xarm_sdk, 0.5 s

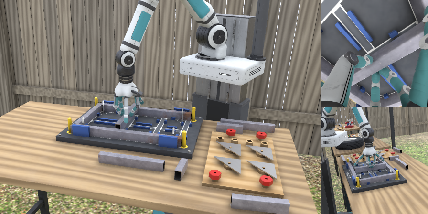R 439 -204 61, -2 -1 -100, 38 -92 0, 21, tips 0 -19 146, 112 -37 129, 8 16 145, -8 16 145, -112 -36 129. Base. Camera 1430 698 597, -76 -55 -35, -59 81 2
arm.set_servo_cartesian([438.6, -203.8, 60.8, -179.9, 1.3, 22.6])
arm.set_gripper_position(111)
arm.move_thumb(0.0, -18.5, 145.8)
arm.move_index(111.8, -36.5, 129.4)
arm.move_middle(8.3, 16.2, 145.1)
arm.move_ring(-8.4, 16.3, 145.4)
arm.move_little(-111.7, -36.3, 129.4)
base.move(0.0, 0.0, 0.0)

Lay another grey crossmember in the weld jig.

arm.set_servo_cartesian([438.1, -204.2, 49.2, -180.1, 0.6, 22.6])
arm.set_gripper_position(31)
arm.move_thumb(0.0, 12.7, 122.7)
arm.move_index(111.9, -36.6, 129.4)
arm.move_middle(-0.8, -6.7, 130.1)
arm.move_ring(1.8, -7.6, 129.4)
arm.move_little(-111.7, -36.4, 129.4)
